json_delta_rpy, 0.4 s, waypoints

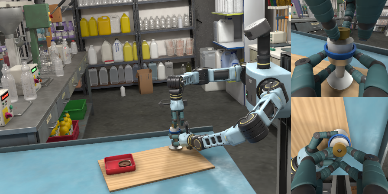R 502 56 144, 0 0 -100, 7 -100 0, 24, tips 18 -20 131, 19 20 131, -19 6 127, -19 -7 127. L 520 62 74, 53 -83 -18, -84 -54 0, 45, tips 19 32 130, 19 -29 131, -19 -15 131, -19 19 130. Base. Camera 582 1732 771, 4 -96 -27, -100 -2 -8

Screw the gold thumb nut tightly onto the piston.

{"right": {"position": {"x": 8.0, "y": 15.9, "z": -0.6}, "rotation": {"roll": 0.0, "pitch": -0.3, "yaw": -60.3}, "grip": 0.08, "thumb": {"thumb_x": 0.1, "thumb_y": 10.8, "thumb_z": -3.3}, "index": {"index_x": 0.0, "index_y": -17.8, "index_z": -6.3}, "middle": {"middle_x": 0.0, "middle_y": -3.1, "middle_z": -1.5}, "ring": {"ring_x": 0.0, "ring_y": 3.3, "ring_z": -1.5}}, "left": {"position": {"x": 0.0, "y": 0.1, "z": 0.3}, "rotation": {"roll": -0.2, "pitch": 0.0, "yaw": 0.0}, "grip": 0.27, "thumb": {"thumb_x": 0.0, "thumb_y": -24.5, "thumb_z": -6.8}, "index": {"index_x": 0.0, "index_y": 38.3, "index_z": -17.0}, "middle": {"middle_x": 0.0, "middle_y": 34.9, "middle_z": -22.0}, "ring": {"ring_x": 0.0, "ring_y": -35.6, "ring_z": -20.0}}, "base": {"forward": -0.1, "left": 0.0, "turn_left": 0.0}}
